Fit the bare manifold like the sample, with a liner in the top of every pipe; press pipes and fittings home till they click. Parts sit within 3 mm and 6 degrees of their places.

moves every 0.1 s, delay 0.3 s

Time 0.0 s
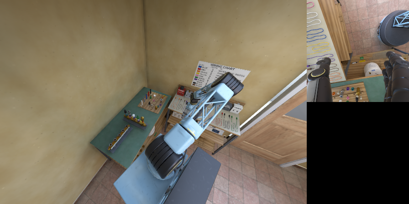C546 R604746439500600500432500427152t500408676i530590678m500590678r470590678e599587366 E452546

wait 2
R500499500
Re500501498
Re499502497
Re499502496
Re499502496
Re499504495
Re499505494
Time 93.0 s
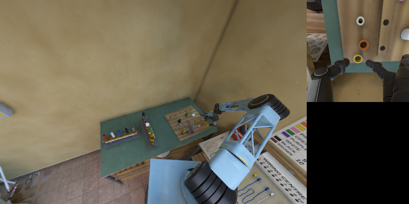C547 R659762412499600503469496595045t500465676i530622659m500533678r470623658e645602335 E503547

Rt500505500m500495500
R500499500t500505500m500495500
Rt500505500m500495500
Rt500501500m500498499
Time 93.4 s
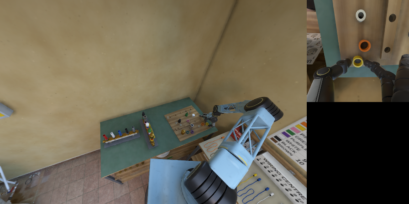C547 R660768412499600503469496595033t500471676i530622660m500526678r470623658e645609337 E503547

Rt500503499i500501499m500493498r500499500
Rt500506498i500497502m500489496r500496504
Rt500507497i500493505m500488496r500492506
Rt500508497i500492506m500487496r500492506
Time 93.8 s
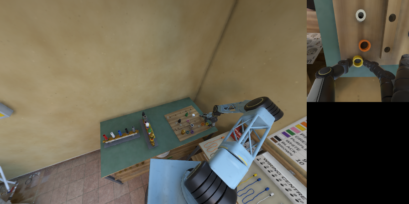C547 R660768412499600504469496595028t500473676i530622660m500525678r470623658e645609337 E503547

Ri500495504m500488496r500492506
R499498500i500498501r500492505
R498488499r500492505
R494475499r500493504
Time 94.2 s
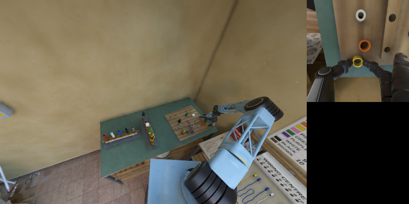C547 R660768412499600504469496595026t500474675i530610669m500523678r470614666e645609337 E503547

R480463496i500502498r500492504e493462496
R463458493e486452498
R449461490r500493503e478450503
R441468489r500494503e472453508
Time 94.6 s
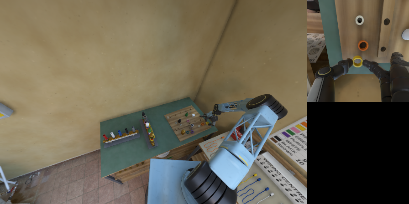C547 R658761412499600504469496595026t500474675i530604673m500523678r470605671e644604336 E503547

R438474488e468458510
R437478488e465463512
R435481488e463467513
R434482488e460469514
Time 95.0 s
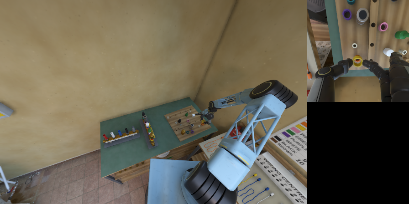C547 R636745408499600504469496595026t500474675i530602674m500523678r470597675e635583338 E503547

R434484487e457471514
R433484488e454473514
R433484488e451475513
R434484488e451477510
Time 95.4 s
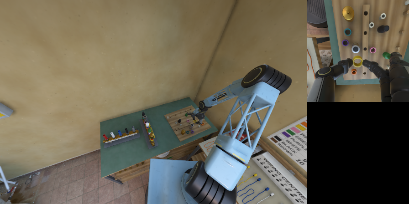C547 R608737402499600504469496595026t500474675i530602674m500523678r470595676e618567343 E503547

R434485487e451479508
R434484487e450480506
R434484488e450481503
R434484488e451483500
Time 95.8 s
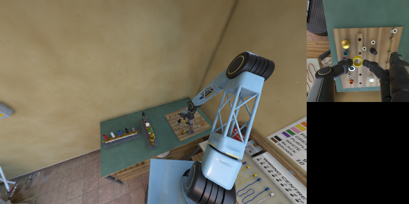C547 R580730397499600504469496595026t500474675i530602674m500523678r470595676e597555349 E503547

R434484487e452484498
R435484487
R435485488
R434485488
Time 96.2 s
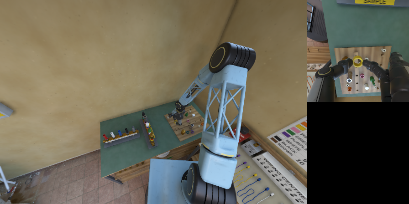C547 R552723392499600504469496595026t500474675i530602674m500523678r470595676e574546351 E503547

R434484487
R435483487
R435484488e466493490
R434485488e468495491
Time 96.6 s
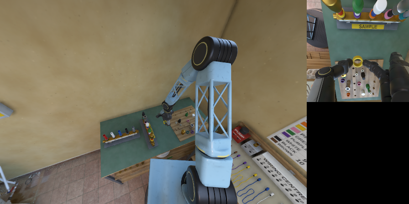C547 R523716387499600504469496595026t500474675i530602674m500523678r470595676e553540348 E503547

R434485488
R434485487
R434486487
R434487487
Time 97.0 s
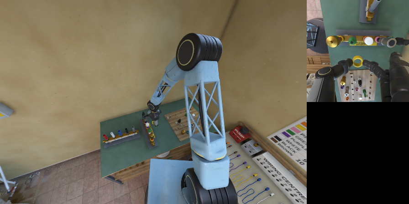C547 R495709382500600504469496595026t500474675i530602674m500523678r470595676e536537344 E503547

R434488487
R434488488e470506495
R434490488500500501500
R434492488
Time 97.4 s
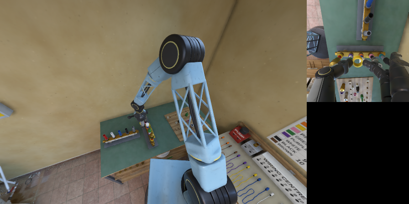C547 R467703377500600504469496595026t500474675i530602674m500523678r470595676e521536339 E503547

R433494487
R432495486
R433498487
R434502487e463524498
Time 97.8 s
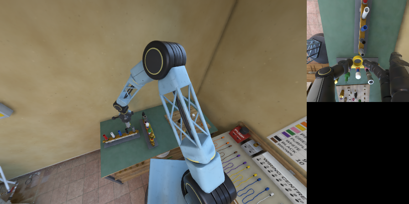C547 R438700371499600503469497595026t500474675i530602674m500523678r470595676e507540337 E503547

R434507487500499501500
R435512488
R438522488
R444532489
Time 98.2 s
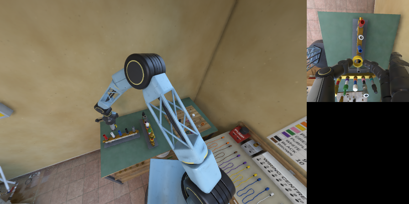C547 R409700366500600503469497595026t500474675i530602674m500523678r470595676e491548335 E503547

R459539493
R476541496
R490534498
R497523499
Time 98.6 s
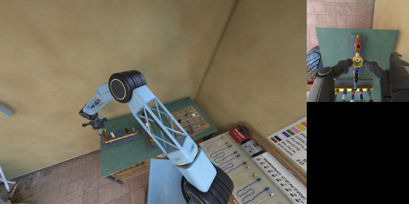C547 R384710361500600503468497595026t500474675i530602674m500523678r470595676e473564334 E503547

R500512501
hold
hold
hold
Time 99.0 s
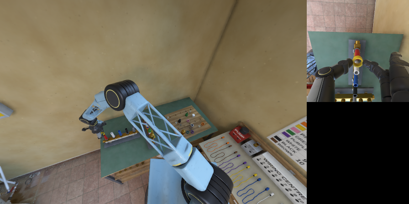C547 R379723360499600503468497595026t500474675i530602674m500523678r470595676e464576334 E503547

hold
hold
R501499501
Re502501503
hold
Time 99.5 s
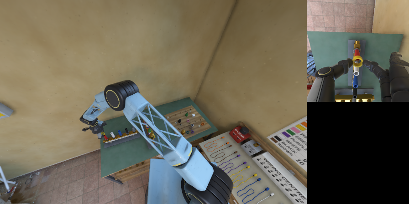C547 R379724360499600503468496595026t500474675i530602674m500523678r470595676e464577334 E503547

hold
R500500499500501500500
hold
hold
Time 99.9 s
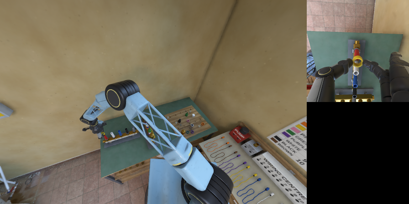C547 R380723361499600503468496595026t500474675i530602674m500523678r470595676e464577335 E503547

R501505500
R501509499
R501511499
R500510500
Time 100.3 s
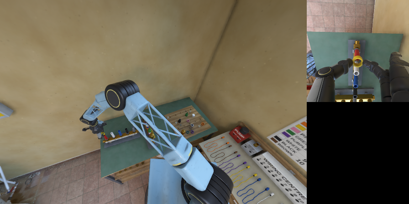C547 R379724361499600503469496595026t500474675i530602674m500523678r470595676e464577335 E503547

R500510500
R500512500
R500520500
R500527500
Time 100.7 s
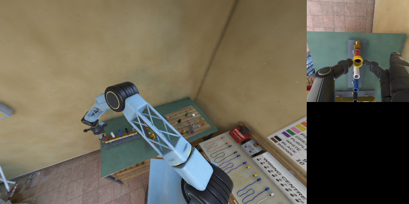C547 R380728360499600503469496595026t500474675i530602674m500523678r470595676e463580335 E503547

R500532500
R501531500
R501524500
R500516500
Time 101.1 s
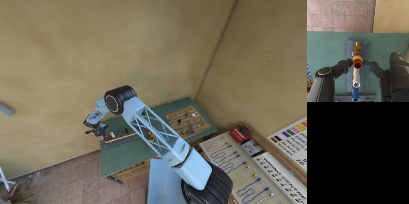C547 R380738360499600503469497595026t500474675i530602674m500523678r470595676e460586336 E503547

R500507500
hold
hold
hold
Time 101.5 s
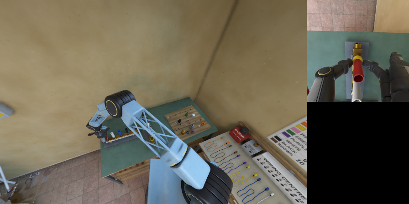C547 R380747360499600503469497595026t500474675i530602674m500523678r470595676e458593336 E503547

Rt500504499i500503498m500494498
Rt500499500i500501500m500499500
Rm500501500
R500499500t500499500
Rt500499500m500501500
Rt500499500m500501500r500502499
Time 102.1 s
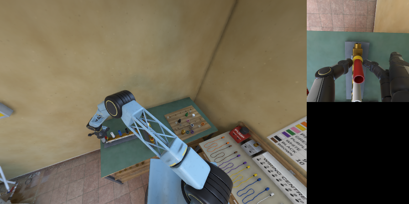C547 R380747360499600503469496595027t500473675i530601675m500524678r470595676e457593336 E503547

Rt500494500i500505497m500506500r500507497
Rt500491500i500513491m500509500r500517491
Rt500493500i500511493r500517490
Ri500514489r500519487
Ri500510492
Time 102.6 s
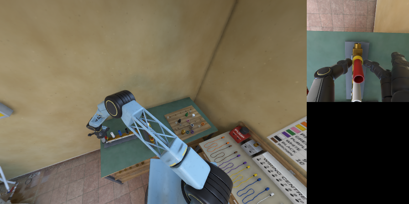C547 R380747360499600503469496595032t500471676i530603673m500526678r470597675e457593336 E503547

R501497500i500510491r500510492
R502486500r500505495e505490502
R504472500i500504496e510479502
R513457502r500502498e517464501
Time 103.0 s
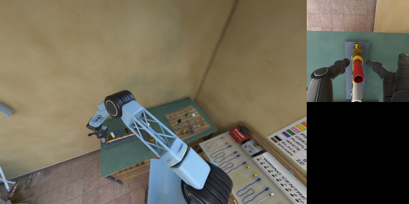C547 R380747360499600503469496595047t500464676i530618663m500534678r470619662e457593336 E503547

R525448503e525452501
R538449504e533447502
R550456506e538450504
R558466507e541455505
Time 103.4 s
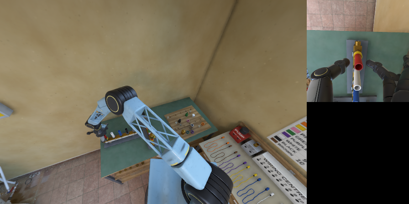C547 R382736361499600504469496595047t500464676i530624657m500534678r470623658e462584336 E503547

R562473507e541460504
R565480507e541465504
R567484508e540469504
R568489509e540473504
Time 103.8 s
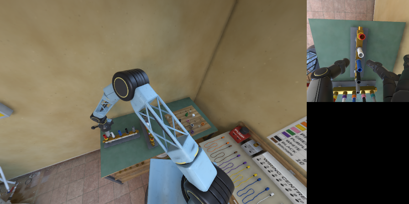C547 R401718363498600504469495595047t500464676i530624657m500534678r470625657e477562337 E503547

R568492508e539477503
R568494508e539480503
R567496508e538482503
R568498508e537485504
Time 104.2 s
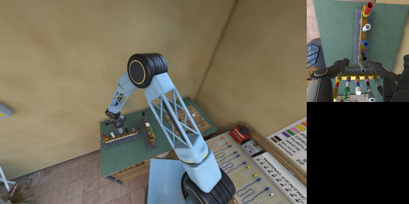C547 R429710366498600504469495595047t500464676i530624657m500534678r470624657e495547337 E503547

R568499508e537487503
R567500508500500499500e538489504
R567502508
R568503508
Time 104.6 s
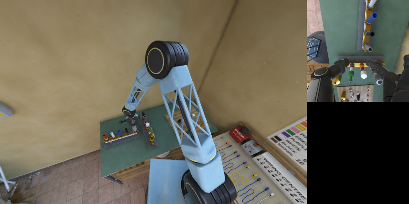C547 R458709369498600504469496595047t500464676i530624657m500534678r470624657e511539338 E503547

R568504508
R567504508
R567505508
R567507508
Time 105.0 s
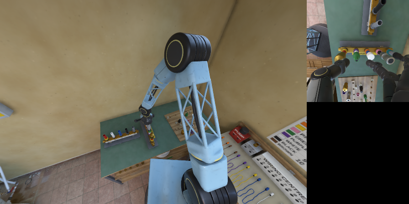C547 R487709373498600504468496595047t500464676i530624657m500534678r470624657e527535340 E503547

R567508508
R567508508e545505505
R567509508e547507504
R567511508e546509504
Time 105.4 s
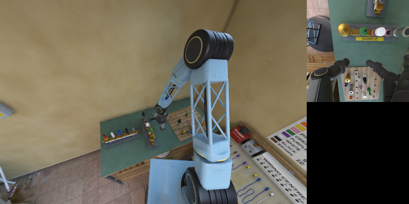C547 R516711376498600504468496595047t500464676i530624657m500534678r470624657e544534341 E503547

R566513508e546511503
R565515508e547514503
R565517508e548516502
R565520507500500499500e547520502
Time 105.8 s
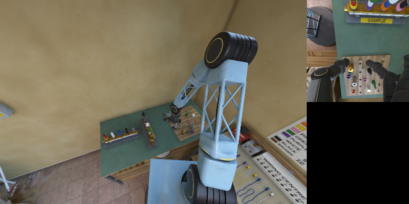C547 R544715379498600503468496595047t500464676i530624657m500534678r470624657e565537343 E503547

R563523507e546523502
R560528507e544527503
R558532507e541531505
R553539506e536536509
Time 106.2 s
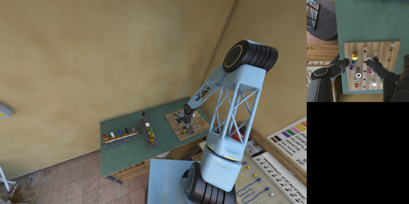C547 R572723382498600503468497595047t500464676i530624657m500534678r470624657e587544344 E503547

R546545506e530541513
R534547504e518542518
R522545503e506538521
R511535502e496529520
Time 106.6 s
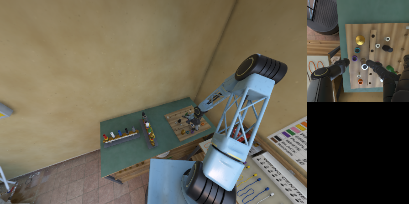C547 R597737385498600503468497595047t500464676i530624657m500534678r470624657e607558345 E503547

R504525501e492520517
R501516500e492512512
R499505501e492504507
Re494499503
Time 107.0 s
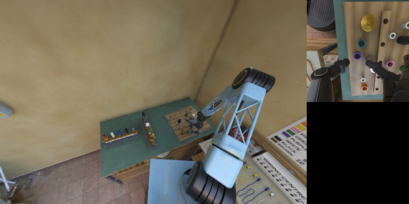C547 R608755386498600503468496595047t500464676i530624657m500534678r470624657e614574351 E503547

hold
hold
R499509500t500501500m500499500
R498517500t500504500m500496500
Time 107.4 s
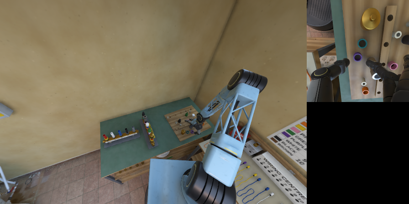C547 R608759386499600503468496595047t500464676i530624657m500534678r470624657e612577355 E503547

R499520501m500495500
R500516501t500504500m500495500
R500510500t500504500m500495500
Rt500504500m500495500
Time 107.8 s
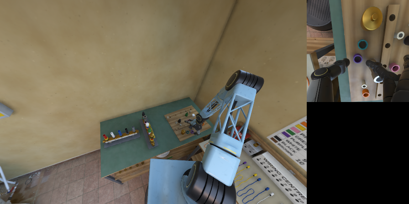C547 R608763386499600503468497595045t500465676i530624657m500533678r470624657e611580357 E503547

Rt500504500m500495500
Rt500504500m500495500
Rt500504500m500495500
Rt500499500m500499500
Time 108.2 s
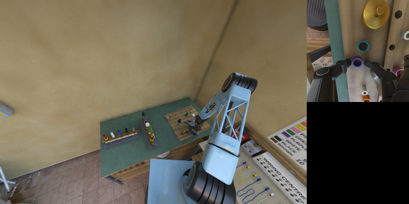C547 R608767386499600503468497595034t500470676i530624657m500527678r470624657e610584359 E503547

Rt500502499i500499501m500496498r500499501
Rt500505499i500496504m500491497r500493506
Rt500508498i500493506m500489496
Ri500492506r500492506
